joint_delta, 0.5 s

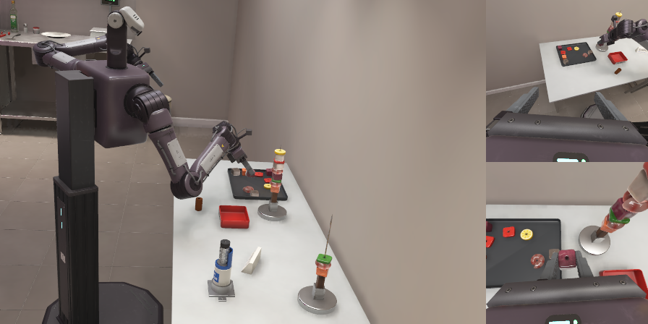R joints 13 25 -18 113 -36 -97 -98, 537 -249 142, 49 -39 -78, -50 -86 11, 32. L joints 73 115 -54 130 -50 38 -99, 397 310 374, 47 -58 -67, -78 -63 0, 110. Torso joints 756. Base. Camera -775 -1714 950, 61 70 -37, 78 -62 10

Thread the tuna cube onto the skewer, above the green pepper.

R346485705632535434360498 L500499502499499500500500 B500500500
